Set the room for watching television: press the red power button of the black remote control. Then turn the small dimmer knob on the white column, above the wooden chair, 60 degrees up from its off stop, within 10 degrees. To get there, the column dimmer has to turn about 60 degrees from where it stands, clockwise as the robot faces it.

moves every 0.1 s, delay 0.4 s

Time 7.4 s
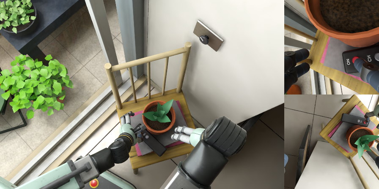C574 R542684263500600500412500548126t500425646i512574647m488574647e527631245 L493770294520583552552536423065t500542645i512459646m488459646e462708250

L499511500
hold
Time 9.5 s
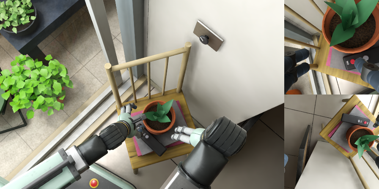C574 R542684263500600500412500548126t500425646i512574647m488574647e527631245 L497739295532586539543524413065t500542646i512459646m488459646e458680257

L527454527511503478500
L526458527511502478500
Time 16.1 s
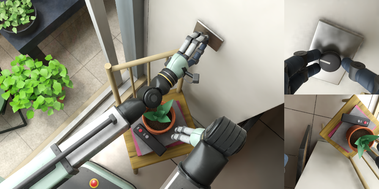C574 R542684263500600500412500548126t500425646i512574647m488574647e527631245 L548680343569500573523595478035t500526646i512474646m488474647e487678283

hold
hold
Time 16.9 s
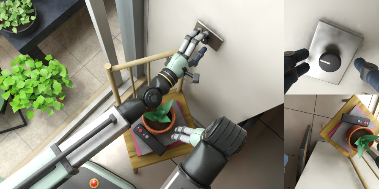C574 R542684263500600500412500548126t500425646i512574647m488574647e527631245 L548680343569500573523595478066t500542646i512459646m488459647e487678283

L463499461
L463499461
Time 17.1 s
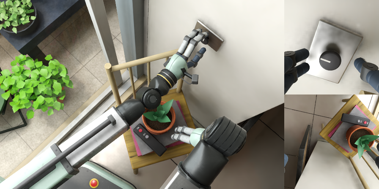C574 R542684263500600500412500548126t500425646i512574647m488574647e527631245 L547680341569500573523595478066t500542646i512459646m488459647e484678280

L465499465
L470499470
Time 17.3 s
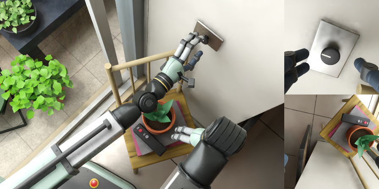C574 R542684263500600500412500548126t500425646i512574647m488574647e527631245 L542680337569500573523595478066t500542646i512459646m488459647e479678275

L477499477
L485500485
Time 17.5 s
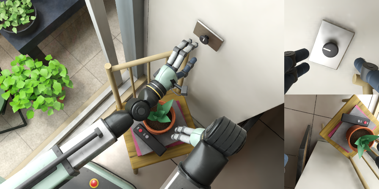C574 R542684263500600500412500548126t500425646i512574647m488574647e527631245 L536680330569500573523595478066t500542646i512459646m488459647e473677269

L492500492
hold
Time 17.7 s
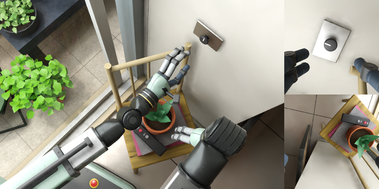C574 R542684263500600500412500548126t500425646i512574647m488574647e527631245 L531680324569500573523595478066t500542646i512459646m488459647e468677264

L499499499
hold
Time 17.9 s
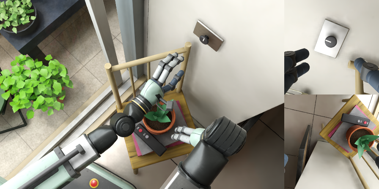C574 R542684263500600500412500548126t500425646i512574647m488574647e527631245 L527680321569500573523595478066t500542646i512459646m488459647e465677261

hold
hold
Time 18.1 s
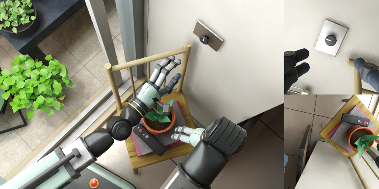C574 R542684263500600500412500548126t500425646i512574647m488574647e527631245 L526680319569500573523595478066t500542646i512459646m488459647e464677260

hold
hold
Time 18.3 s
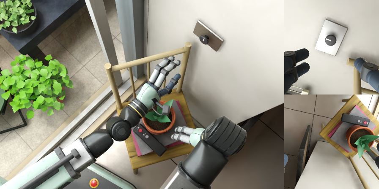C574 R542684263500600500412500548126t500425646i512574647m488574647e527631245 L526680319569500573523595478066t500542646i512459646m488459647e464677260

hold
hold
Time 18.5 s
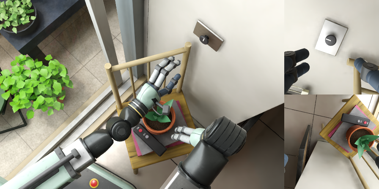C574 R542684263500600500412500548126t500425646i512574647m488574647e527631245 L526680319569500573523595478066t500542646i512459646m488459647e464677260

hold
hold
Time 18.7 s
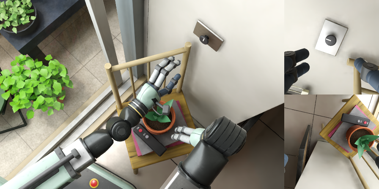C574 R542684263500600500412500548126t500425646i512574647m488574647e527631245 L526680319569500573523595478066t500542646i512459646m488459647e464677260

hold
hold
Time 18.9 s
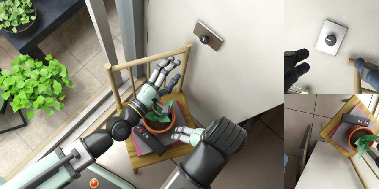C574 R542684263500600500412500548126t500425646i512574647m488574647e527631245 L526680319569500573523595478066t500542646i512459646m488459647e464677260

done
